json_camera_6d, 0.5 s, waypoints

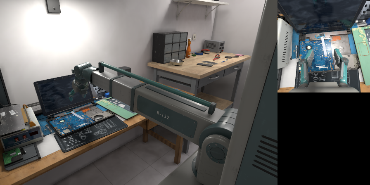R -353 25 1018, -39 57 72, 76 -24 60, 62. Base. Camera 576, 1 -92 -38
{"arm": {"position": [-0.353, 0.025, 1.018], "rotation": [-0.518, -0.784, 0.344, 0.762, -0.240, 0.601], "gripper": 0.062}, "base": [0.000, 0.000, 0.000]}

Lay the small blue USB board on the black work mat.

{"arm": {"position": [-0.425, 0.084, 1.099], "rotation": [-0.490, -0.849, 0.199, 0.716, -0.261, 0.648], "gripper": 0.062}, "base": [0.000, 0.000, 0.000]}
